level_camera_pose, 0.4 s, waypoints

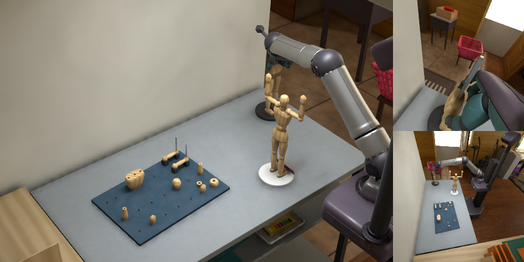R 319 1287 2100, -23 93 28, 78 0 63, 39, tips 16 11 124, 16 83 125, 7 45 63, -10 43 56, -22 41 51. Base. Camera 1517, 0 61 79, 100 0 0
R580822775477593528578500563039t500500500i500500500m500500500r500500500l500500500 B500500500

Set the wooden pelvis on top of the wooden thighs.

R579824775476593528578500563024t502522497i501479497
